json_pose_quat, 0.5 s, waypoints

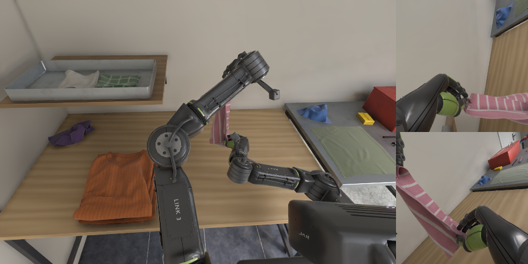R 584 64 201, 81 44 -38, 47 -88 -1, 9, tips 15 36 124, 21 58 125, 4 60 125, -13 59 121, -28 60 109. L 630 67 411, 45 41 -80, -82 55 -18, 0, tips 19 -46 122, 23 -58 126, 4 -50 123, -13 -48 122, -28 -51 109. Base. Camera -46 230 777, 76 -6 -65, -6 -100 1
{"right": {"position": [0.584, 0.064, 0.201], "rotation": [0.138, -0.806, -0.200, -0.540], "gripper": 0.009, "thumb": [0.015, 0.036, 0.124], "index": [0.021, 0.058, 0.125], "middle": [0.004, 0.060, 0.125], "ring": [-0.013, 0.059, 0.121], "little": [-0.028, 0.060, 0.109]}, "left": {"position": [0.630, 0.067, 0.411], "rotation": [0.311, -0.471, 0.822, 0.069], "gripper": 0.000, "thumb": [0.019, -0.046, 0.122], "index": [0.023, -0.058, 0.126], "middle": [0.004, -0.050, 0.123], "ring": [-0.013, -0.048, 0.122], "little": [-0.028, -0.051, 0.109]}, "base": [0.000, 0.000, 0.000]}

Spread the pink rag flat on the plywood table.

{"right": {"position": [0.584, 0.063, 0.201], "gripper": 0.000, "thumb": [0.017, 0.056, 0.116], "index": [0.020, 0.047, 0.121], "middle": [0.005, 0.054, 0.123], "ring": [-0.013, 0.054, 0.121], "little": [-0.028, 0.056, 0.109]}, "left": {"thumb": [0.019, -0.068, 0.110], "index": [0.020, -0.038, 0.118], "middle": [0.004, -0.047, 0.121]}}
